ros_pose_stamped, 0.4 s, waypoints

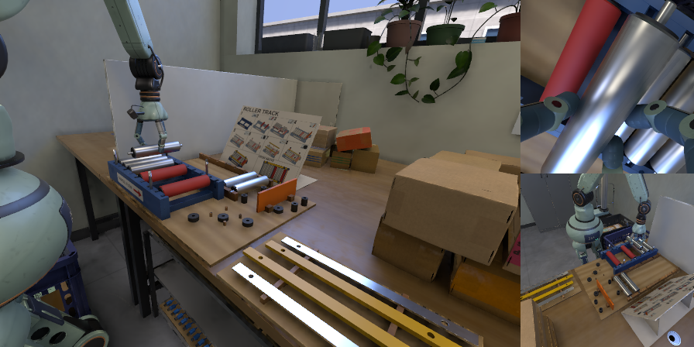R 374 207 890, 0 -7 -100, 1 100 -7, 35, tips 0 -33 147, 16 15 143, -16 15 143. Base. Camera 15 -581 1108, 71 62 -34, 67 -74 6
pose: {position: {x: 0.3745, y: 0.2068, z: 0.8904}, orientation: {x: -0.004, y: -0.999, z: 0.037, w: 0.002}}
gripper: {position: 0.0353}
thumb: {thumb_x: 0.0000, thumb_y: -0.0334, thumb_z: 0.1467}
index: {index_x: 0.0160, index_y: 0.0148, index_z: 0.1433}
middle: {middle_x: -0.0158, middle_y: 0.0148, middle_z: 0.1433}
base: {forward: 0.0000, left: 0.0000, turn_left: 0.000}

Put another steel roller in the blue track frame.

pose: {position: {x: 0.3699, y: 0.2083, z: 0.8506}, orientation: {x: -0.004, y: -0.999, z: 0.037, w: 0.002}}
gripper: {position: 0.0204}
thumb: {thumb_x: 0.0000, thumb_y: -0.0169, thumb_z: 0.1415}
index: {index_x: 0.0102, index_y: 0.0059, index_z: 0.1398}
middle: {middle_x: -0.0101, middle_y: 0.0058, middle_z: 0.1398}
base: {forward: 0.0002, left: 0.0000, turn_left: 0.000}
